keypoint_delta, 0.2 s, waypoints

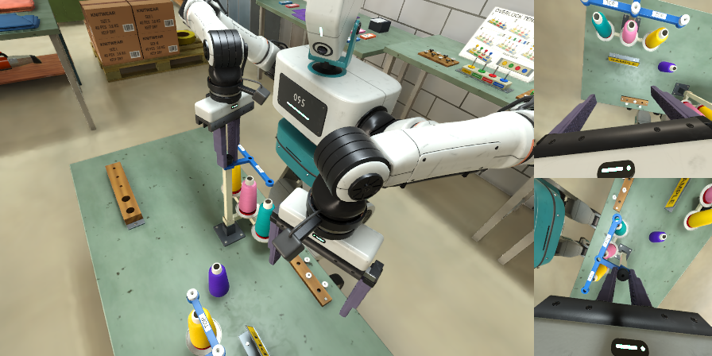R -68 462 531, -1 100 -2, -63 -2 -78, 26. L 98 451 221, 0 100 0, -79 0 61, 128. Base. Camera 1499, 4 70 71, 100 -6 0

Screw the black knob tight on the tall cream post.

R501500499489499475510501530 L500500500 B500500500
